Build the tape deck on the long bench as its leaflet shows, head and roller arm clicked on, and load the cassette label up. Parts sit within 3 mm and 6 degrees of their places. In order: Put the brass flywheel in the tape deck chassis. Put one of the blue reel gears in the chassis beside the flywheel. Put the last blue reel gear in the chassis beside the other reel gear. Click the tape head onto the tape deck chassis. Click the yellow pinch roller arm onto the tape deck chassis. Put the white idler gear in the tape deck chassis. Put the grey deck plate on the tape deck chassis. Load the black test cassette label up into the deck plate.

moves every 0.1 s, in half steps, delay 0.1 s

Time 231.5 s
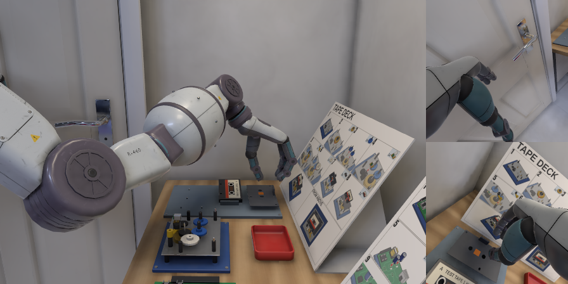C515 R536578469508600501600492505032t521532653i530584654m506584654e448545367 L361538455499600500469500405119t521513652i530370654m506370654e302574386

R510518516501508498500
R502510507
hold
hold
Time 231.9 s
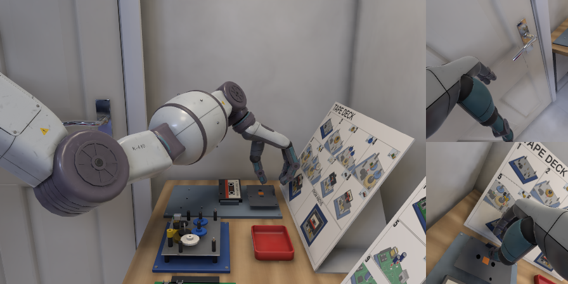C515 R539582474509600501600491499032t521532653i530584654m506584654e447544375 L361538455499600500469500405119t521513652i530370654m506370654e302574386

hold
R503518499t500502500i500499500m500498500
R503532499498502499500t500505500i500496500m500495500
R503534499
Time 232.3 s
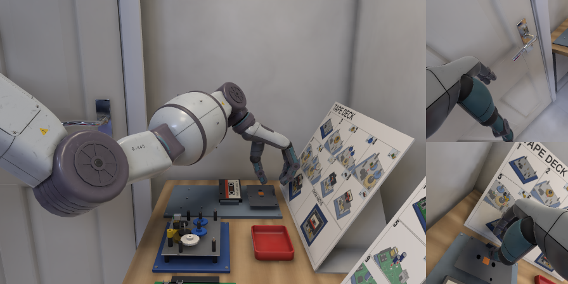C515 R539583474509600501600491499031t521532653i530584654m506583654e447544375 L361538455500600500469500405119t521513652i530370654m506370654e302574386

R502524501500500500500t500504500i500496500m500495500
R500514500t500504500i500496500m500495500
Rt500504500i500496500m500495500
Rt500504500i500496500m500495500
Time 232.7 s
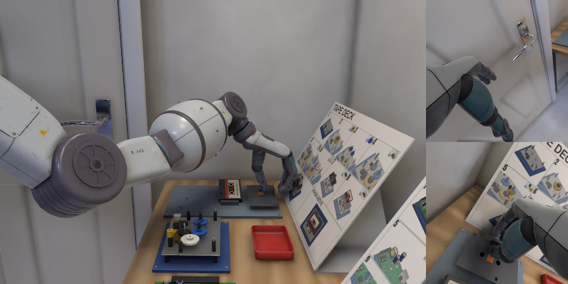C515 R540588474509600500600491498020t522537653i530579654m506577654e446545375 L361538455499600500469500405119t521513652i530370654m506370654e302574386

Rt500505500i500496500m500495500
Rt500505500i500496500m500495500
R500502500t500505500i500496500m500495500
Rt500505500i500495500m500495500
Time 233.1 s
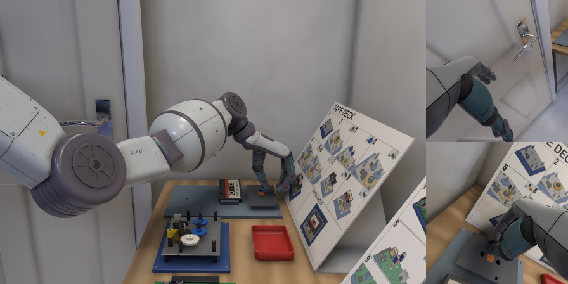C515 R540588474509600500600491499010t522542653i529574654m506571655e446545375 L361538455499600500469500405119t521513652i530370654m506370654e302574386

Rt499505500i500495500m500495500
Rt499505500i500495500m500500499
Rt500500499i500495500
Rt500506498i500498499m500496498
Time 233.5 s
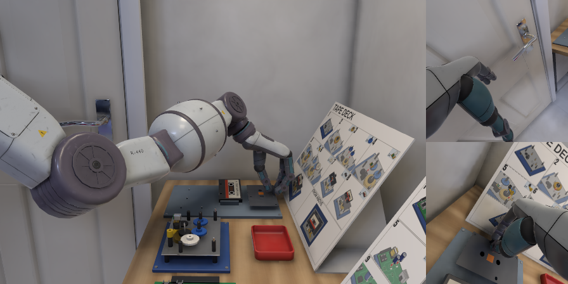C515 R540588474509600500600491499002t522546654i529568655m506568655e446545375 L361538455499600500469500405119t521513652i530370654m506370654e302574386

Rt501514495i500493497m500492498
R500500500t502523492i500488494m500490497
R498486499t503524491i500486494
R497470495m501491496
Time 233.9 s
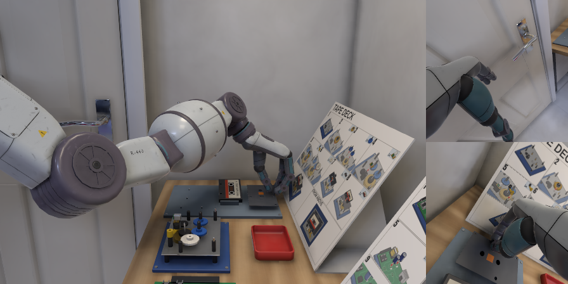C515 R540588474509600500600491499000t522548653i530567654m506566655e446545375 L361538455499600500469500405119t521513652i530370654m506370654e302574386

R490454484t502523491
R480446471e509502463
R464450449e504510439
R449462428e496520419
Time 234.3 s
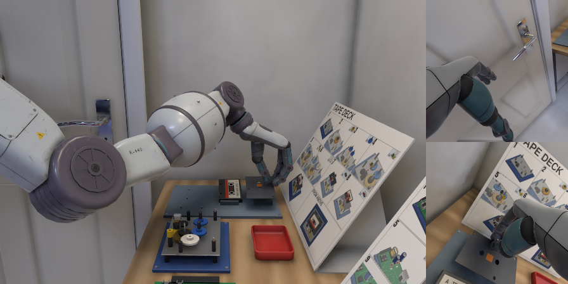C515 R537580470509600500600491499000t522548653i531567654m506566655e447546371 L361538455499600500469500405119t521513652i530370654m506370654e302574386

R441478415e487526408
R437492411e482524404
R437496411
R437498411
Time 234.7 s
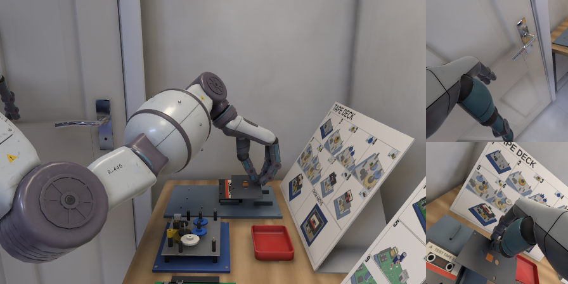C515 R525574453510600501600490499000t522548653i531567654m506566655e444551351 L361538455500600500469500405119t521513652i530370654m506370654e302574386

R437498411
R437498411e467512410
R440498416e468506415
R446500425e467504425
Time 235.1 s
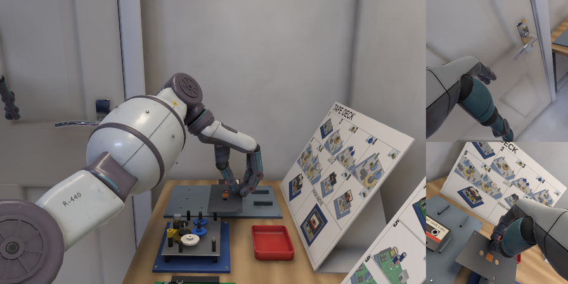C515 R510574432510600501600490499000t522548653i531567654m506566655e435555326 L361538455500600500469500405119t521513652i530370654m506370654e302574386

R456500438e470504441
R465500451e477502453
R475504465
R482504476
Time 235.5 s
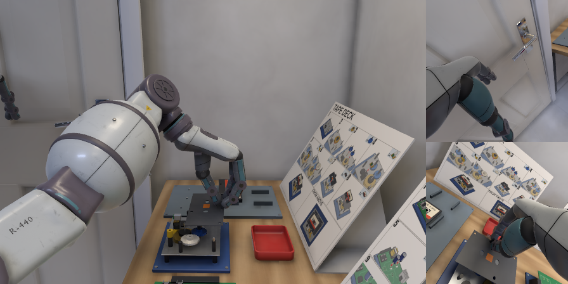C515 R501574421509600501600491499000t522548653i531567654m506566655e430556316 L361538455500600500469500405119t521513652i530370654m506370654e302574386

R490508486
R497508497
hold
R500502500
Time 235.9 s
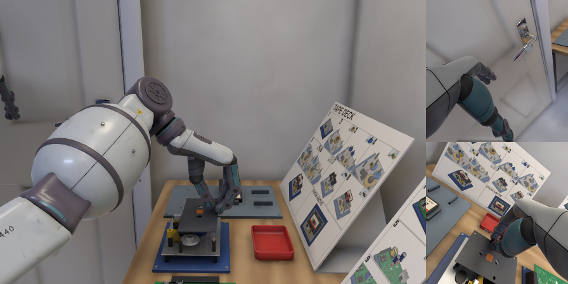C515 R499575417509600500600491499000t522548653i531567654m506566655e428556313 L361538455500600500469500405119t521513652i530370654m506370654e302574386

hold
hold
R498500499497496501500
R498502499494494505500
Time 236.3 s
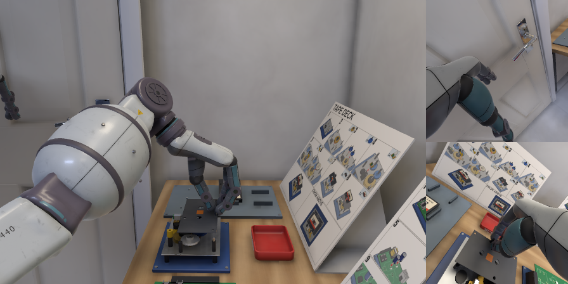C515 R499575417509600500600491499000t522548653i531567654m506566655e428556313 L361538455499600500469500405119t521513652i530370654m506370654e302574386

R500502500494496505500
R500502500497498501500
hold
hold
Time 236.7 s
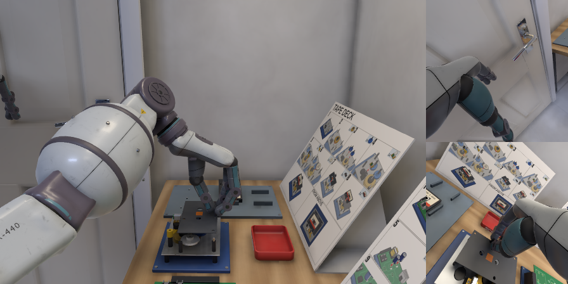C515 R499576417507600497600493502000t522548653i531567654m506566655e429555313 L361538455499600500469500405119t521513652i530370654m506370654e302574386

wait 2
R502502501
hold
R500508500
R500512500
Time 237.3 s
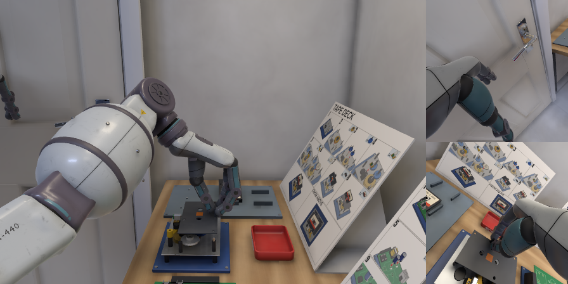C515 R499576417507600497600493502000t522548653i531567654m506566655e429555313 L361538455499600500469500405119t521513652i530370654m506370654e302574386

R501516498
R501516498
R498516499
R500516500
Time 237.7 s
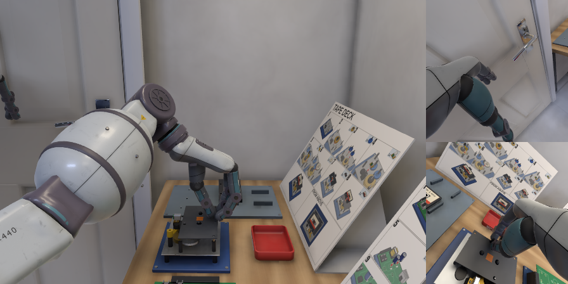C515 R499579417507600497600493502000t522548653i531567654m506566655e428556313 L361538455499600500469500405119t521513652i530370654m506370654e302574386

R500510500
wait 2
Rt502517494i499489496m500493497
R500500500t501506498i499496499m500498499
R500498500t500499500i500501500m500501500
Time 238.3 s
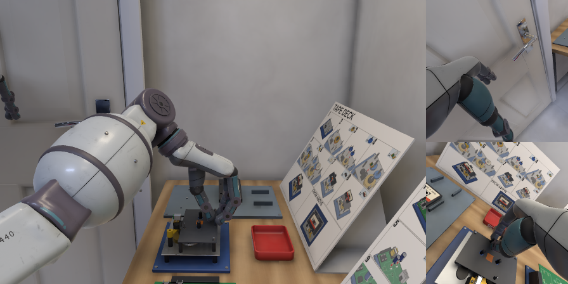C515 R499581417507600497600493502000t522548653i531567654m506566655e427556312 L361538455499600500469500405119t521513652i530370654m506370654e302574386

hold
R500500500i500501500m500501500
Rt500500499i500501500
Rt500498500i500503500m500503500
Rt500493499i500507499m500509499
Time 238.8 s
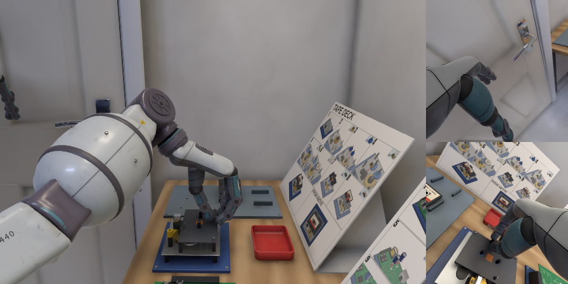C515 R499581417507600497600493502003t522546653i531569655m506568655e427556312 L361538455499600500469500405119t521513652i530370654m506370654e302574386

Rt499489500i500510500m500511499
Rt499489500i499512500m500512499
R500496500t500489501i499512501m500511500
R499490502t500490500i499511500m500511500
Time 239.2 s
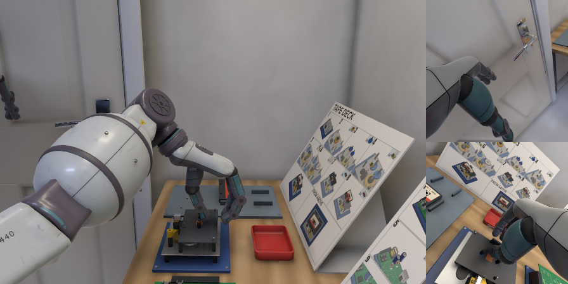C515 R499581417507600497600493502030t521533653i530583654m506583654e427556312 L361538455499600500469500405119t521513652i530370654m506370654e302574386

R502474507t500489500i500511500m500510500e517492505
R503460516t500489500i500511500m500510500
R508470542504500501500t500488500i500511500m500511500
R514488569508500502500t500488500i500511500m500511500
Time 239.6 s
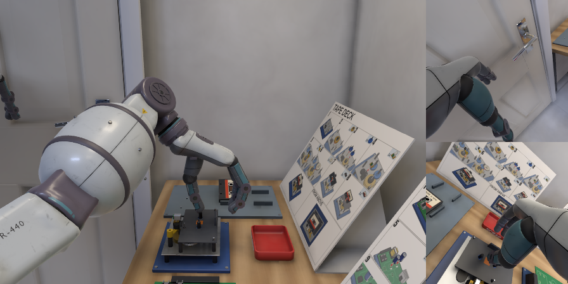C515 R499575420507600498600493502053t521521653i530595655m506594654e430555314 L361538455499600500469500405119t521513652i530370654m506370654e302574386

R518502589510500501500t500488500i500511500m500511500
R519504600512500502500t500489500i500511500m500511500e515508580
R519504602512500502500t500490500i500510500m500510500e514504584
R519502600512502502500i500506500m500507500e509504585
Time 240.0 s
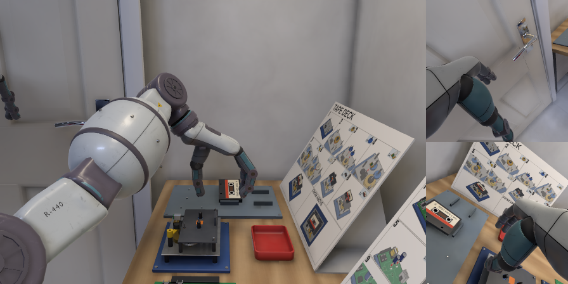C515 R503575440505600505600495501082t521507653i530609655m506609654e434557330 L361538455499600500469500405119t521513652i530370654m506370654e302574386

R517506600513502500500e506504583
R517508600513500500500
R517510595515500500500
R514516588513500500500
